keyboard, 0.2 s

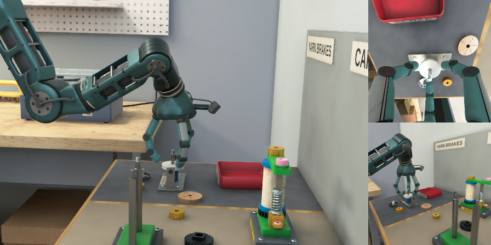R -17 301 1076, 0 100 0, -58 0 -82, 56, tips 0 -36 152, 32 18 152, -31 18 152. Camera 365, 1 20 98, 100 -3 0

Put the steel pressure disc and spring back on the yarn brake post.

> a15 r17 w4 q1 thumb 0 2 0 index -2 -1 0 middle 1 -1 1
